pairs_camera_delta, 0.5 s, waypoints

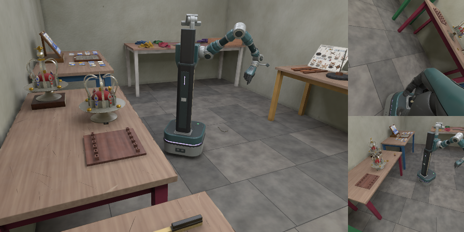R 656 -293 2041, -12 84 52, -60 36 -72, 12, tips 15 28 124, 15 66 126, 6 43 74, -10 40 66, -21 39 60. Base. Camera 1308, 3 -92 -40

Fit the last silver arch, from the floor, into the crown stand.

position x=-3 y=+111 z=+49 grip=+1 thumb thumb_x=+0 thumb_y=+0 thumb_z=+0 index index_x=+0 index_y=+0 index_z=+0 middle middle_x=+0 middle_y=+0 middle_z=+0 ring ring_x=+0 ring_y=+0 ring_z=-1 little little_x=+0 little_y=+0 little_z=+0 | base forward=+0 left=+0 turn_left=+0.0
